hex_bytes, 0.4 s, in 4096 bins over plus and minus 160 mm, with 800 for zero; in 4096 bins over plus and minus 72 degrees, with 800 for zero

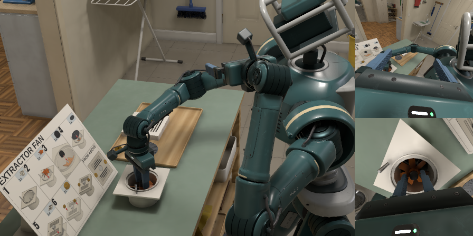R -163 1023 1263, 1 100 0, -57 0 82, 34. L 106 530 1079, -28 27 92, 96 0 29, 110. Base. Camera 1091, -3 53 85, 100 5 0

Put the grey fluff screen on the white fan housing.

7E6813677800807807AFC800800800800800800000800800800
